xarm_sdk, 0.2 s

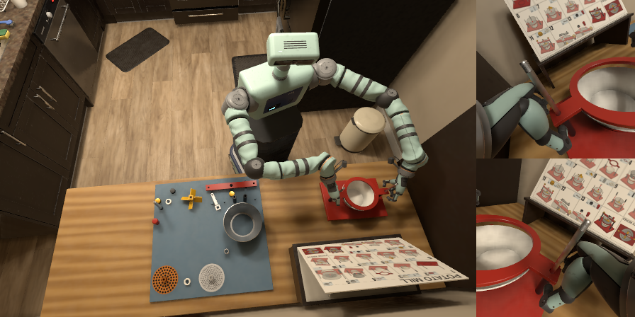R 594 28 100, 14 33 -94, 94 -35 2, 29, tips 12 10 91, 13 65 92, 5 37 57. L 673 241 100, -12 -34 -93, -94 35 -1, 28, tips 12 -10 91, 13 -65 91, 5 -37 57. Base. Camera 718 -497 1207, -39 17 -90, 42 91 -1
right.set_servo_cartesian([593.9, 28.2, 100.3, 179.1, -20.7, 69.9])
right.set_gripper_position(302)
right.move_thumb(11.8, 9.6, 91.3)
right.move_index(13.2, 65.2, 91.8)
right.move_middle(5.5, 36.6, 56.8)
left.set_servo_cartesian([672.6, 240.7, 99.7, -179.2, -21.3, -111.0])
left.set_gripper_position(300)
left.move_thumb(11.6, -9.7, 90.9)
left.move_index(13.4, -64.9, 91.3)
left.move_middle(5.2, -36.5, 56.7)
base.move(0.0, 0.0, 0.0)

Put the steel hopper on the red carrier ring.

right.set_servo_cartesian([593.5, 27.8, 101.6, 179.0, -20.7, 70.0])
right.set_gripper_position(294)
right.move_thumb(12.4, 11.1, 90.5)
right.move_index(12.7, 67.1, 91.6)
right.move_middle(5.5, 36.6, 61.8)
left.set_servo_cartesian([672.9, 241.3, 100.7, -179.2, -21.3, -111.0])
left.set_gripper_position(290)
left.move_thumb(13.0, -12.0, 90.9)
left.move_index(13.1, -66.6, 91.8)
left.move_middle(5.2, -36.5, 61.7)
